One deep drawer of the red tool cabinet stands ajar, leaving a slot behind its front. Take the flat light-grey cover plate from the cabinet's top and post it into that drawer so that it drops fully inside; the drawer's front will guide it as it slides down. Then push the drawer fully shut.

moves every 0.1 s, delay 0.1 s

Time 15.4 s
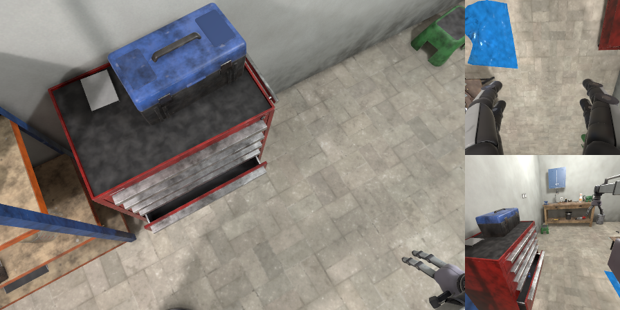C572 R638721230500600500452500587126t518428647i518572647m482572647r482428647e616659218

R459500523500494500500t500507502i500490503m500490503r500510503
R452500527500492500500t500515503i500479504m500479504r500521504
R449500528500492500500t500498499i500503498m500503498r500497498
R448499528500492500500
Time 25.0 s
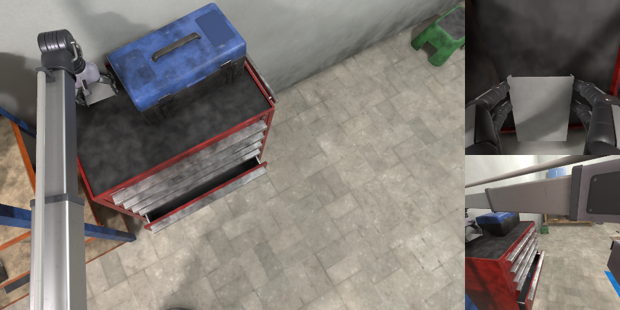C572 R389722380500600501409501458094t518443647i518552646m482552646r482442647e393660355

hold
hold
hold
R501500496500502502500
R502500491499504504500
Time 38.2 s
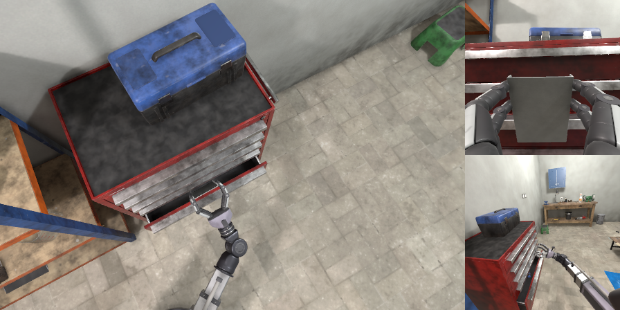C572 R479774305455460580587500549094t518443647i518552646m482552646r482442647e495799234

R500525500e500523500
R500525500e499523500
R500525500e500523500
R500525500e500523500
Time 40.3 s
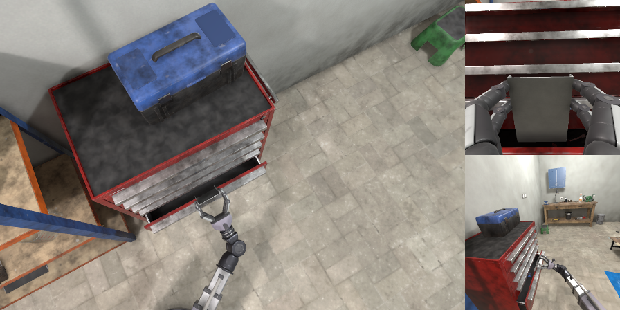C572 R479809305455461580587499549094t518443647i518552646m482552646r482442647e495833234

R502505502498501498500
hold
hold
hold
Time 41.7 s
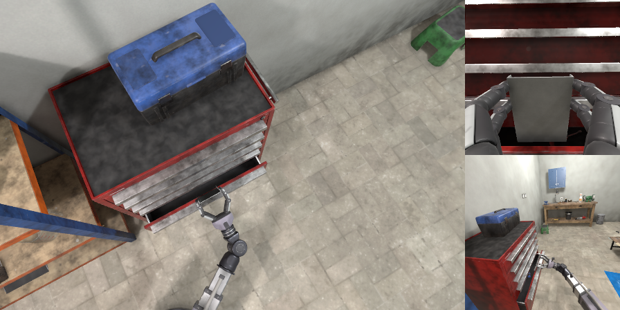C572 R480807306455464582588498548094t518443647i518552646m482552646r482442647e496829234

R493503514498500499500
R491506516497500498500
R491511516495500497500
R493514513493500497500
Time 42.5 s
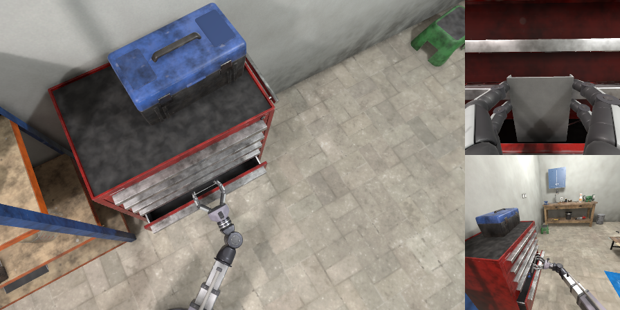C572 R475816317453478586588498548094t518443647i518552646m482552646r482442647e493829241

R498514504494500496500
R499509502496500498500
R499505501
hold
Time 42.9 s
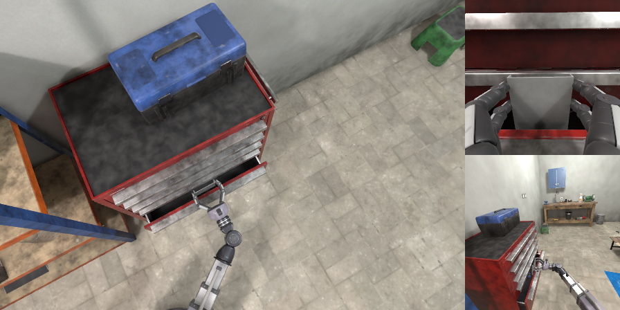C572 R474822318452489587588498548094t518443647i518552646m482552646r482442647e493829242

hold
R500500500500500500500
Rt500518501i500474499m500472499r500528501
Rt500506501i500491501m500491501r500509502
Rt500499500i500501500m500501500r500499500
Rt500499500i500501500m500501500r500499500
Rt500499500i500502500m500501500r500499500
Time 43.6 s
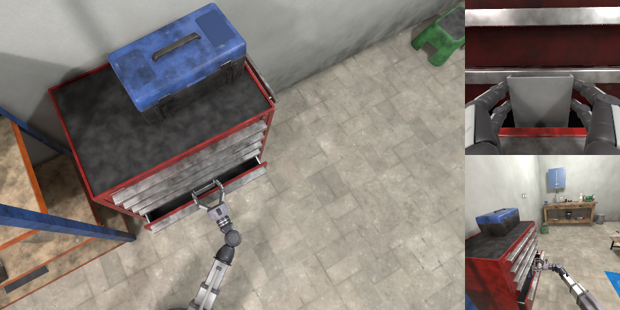C572 R474823318452490587588499548097t518441647i518554646m482554647r482440647e492829242

Rt500498500i500502500m500502500r500498500
Rt500495500i500506500m500507500r500495500
Rt500493500i500511500m500512500r500490500
Rr500493500
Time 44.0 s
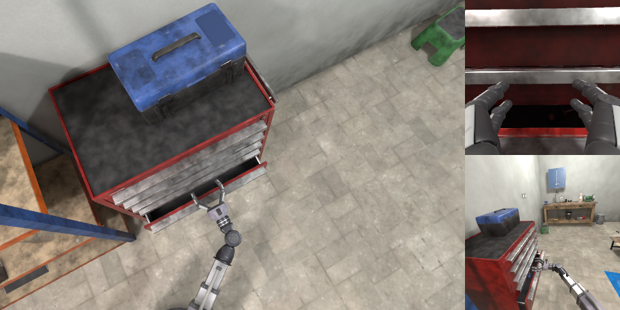C572 R474823318452490587588499548105t518437647i518558647m482558647r482436647e492829242

Rt500498500r500498500
Rr500503500
hold
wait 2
R506500490
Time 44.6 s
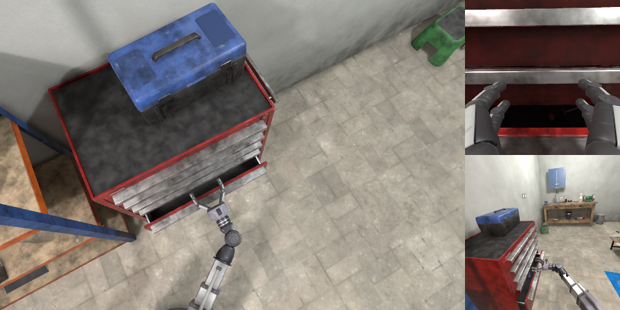C572 R474823318452490587588499548116t518433647i518566647m482566647r482434647e492829242

R512501478499500500500
R519503464498500500500
R522508459496501499500
R519520464491500496500
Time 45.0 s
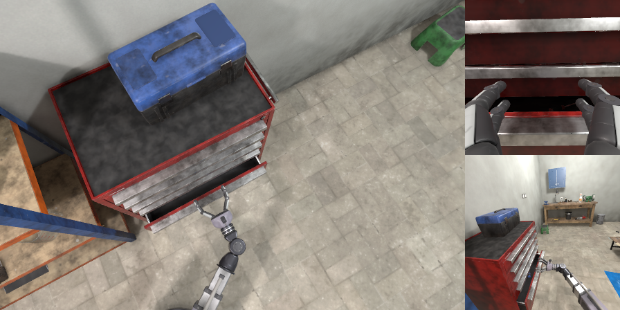C572 R479824308452491587588499548116t518434647i518566647m482566647r482434647e496829234

R513532476486500493500
R507539489483500491500
R502541497482500490500
R500542501482500490500
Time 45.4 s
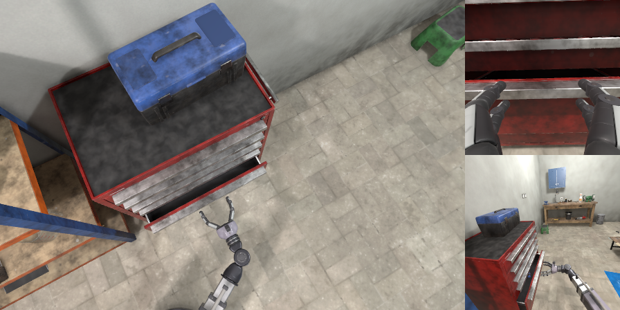C572 R484837299453513587588500548116t518433647i518566647m482566647r482434647e500829224

R499539502482500490500
R496537508483500491500
R492532515485500492500
R489520522491500495500
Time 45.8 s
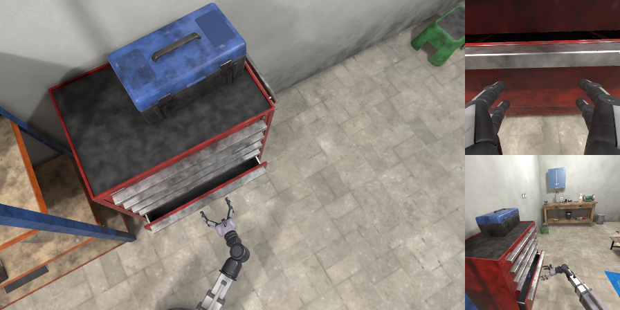C572 R483854301456540581588500548116t518433647i518566647m482566647r482434647e498829229

R487508525
R486502524499500499500
R487501521
R487500522
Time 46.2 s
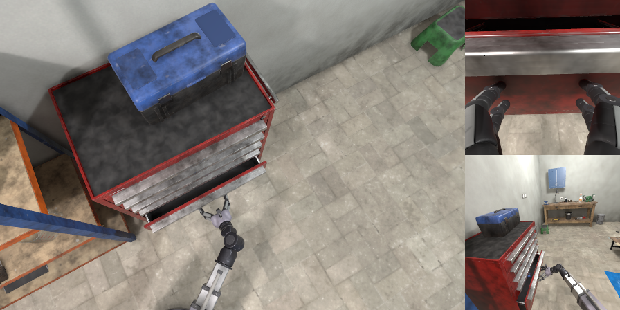C572 R478857310458546578588500548118t518433646i518567646m482566647r482434647e494829239

R488500523
R488500522
R488500521t501501500i500498501
R488500520
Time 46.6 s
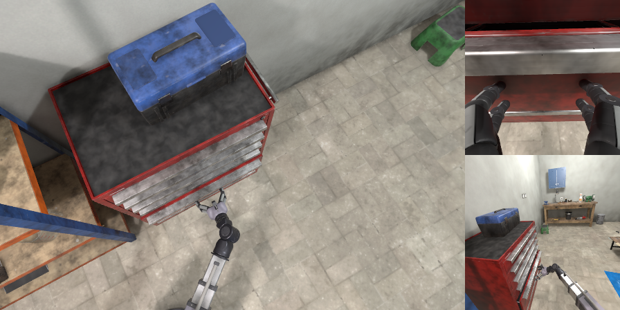C572 R473857319458546578588500548118t518433646i518567646m482566647r482434647e490829247

R490500519
R492500515
R495500509
R496499506
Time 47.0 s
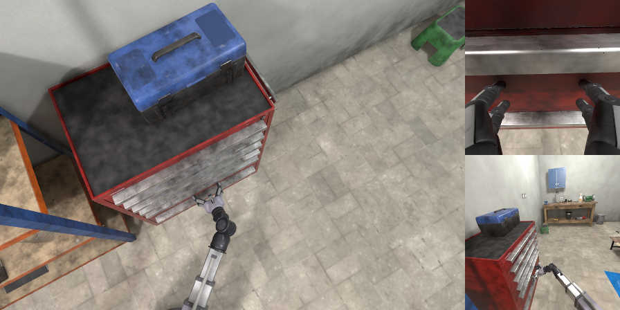C572 R470857325458546578588500547117t519434646i518566647m482566647r482434647e487829254

Rt500501501
hold
R497500506
R498500505t501497501i500502501m500503500r500497500
R501500499t501492500i500508501m500508500r500492500
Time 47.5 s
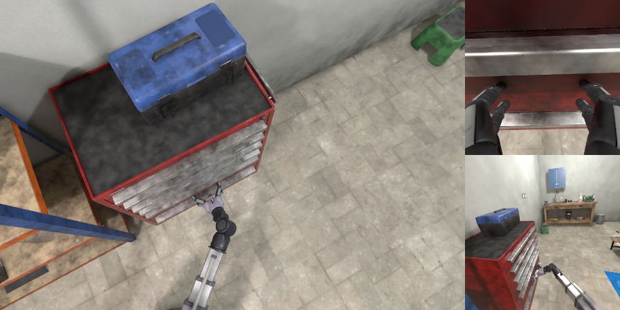C572 R470857325458545578588500547117t517434647i518567646m482566647r482434647e487829254

R506500489t502490499i500509500
R514501475
R519501465t500499500i500501500
R520500462i500499500
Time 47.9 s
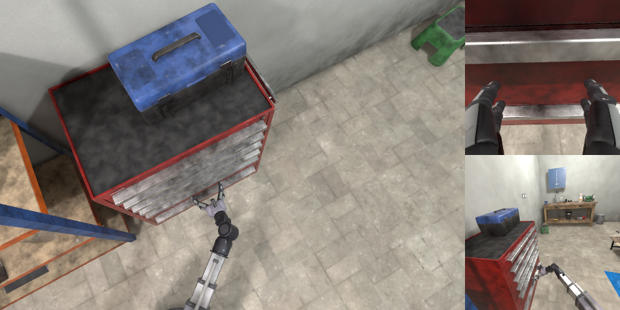C572 R474857319458545578588500548126t519424646i518575647m482574647r482426647e489829249

R520500464
R515500472
R509500482
R504500492
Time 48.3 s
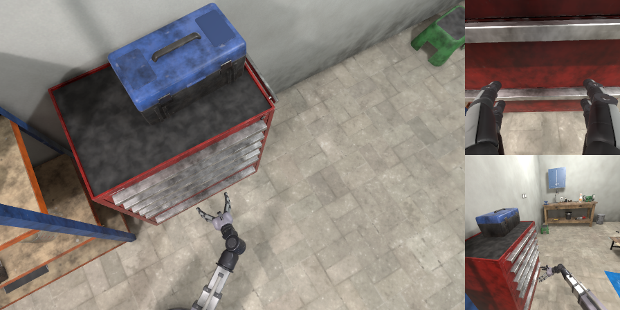C572 R481857305458545578588500548126t519426647i518574647m482574647r482426647e495829236

hold
hold
hold
R500500500
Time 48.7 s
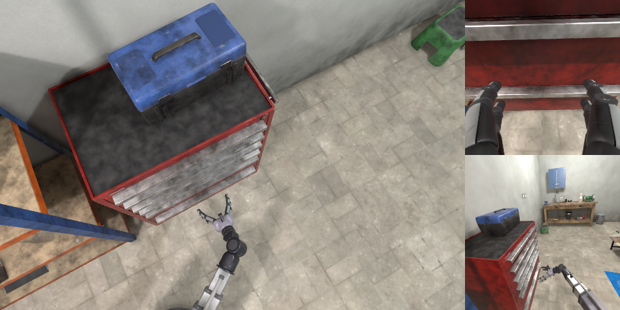C572 R481857304458545578588500548126t519426647i518574647m482574647r482426647e496829234

hold
hold
hold
hold
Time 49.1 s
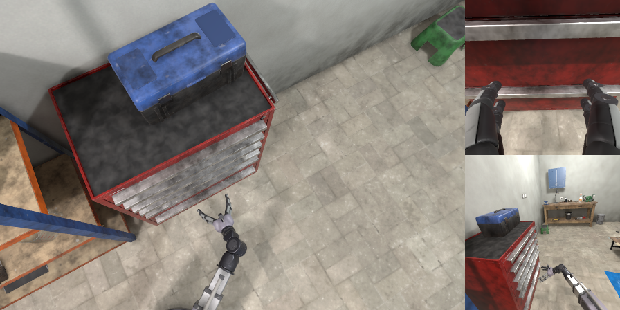C572 R481857304458545578588500548126t519426647i518574647m482574647r482426647e496829234

hold
hold
hold
hold
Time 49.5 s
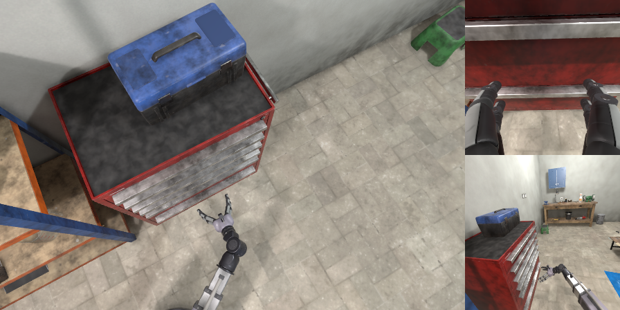C572 R481857304458545578588500548126t519426647i518574647m482574647r482426647e496829234

done
